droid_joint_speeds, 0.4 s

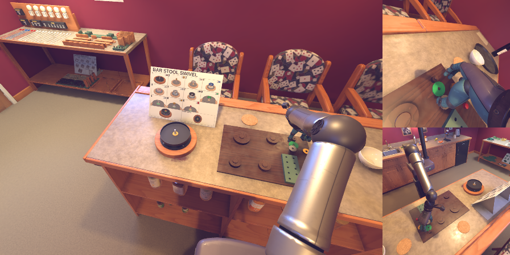R joints 19 64 12 60 122 -46 -91, 714 -236 59, 1 0 -100, 41 -91 0, 62, tips 15 8 124, 24 85 125, 6 85 126, -10 41 66, -21 39 60. Torso joints 887. Base. Camera 22 170 773, 67 15 -73, 22 -98 0

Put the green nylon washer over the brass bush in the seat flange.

[-0.02, 0.06, -0.01, -0.07, 0.02, -0.10, 0.08, 0.35, 0.000, 0.000, 0.000, 0.000, 0.000, 0.000, 0.000, 0.000, 0.000, 0.000, 0.000, 0.000, 0.000, 0.000, 0.000, 0.000, 0.000, 0.000, 0.000]
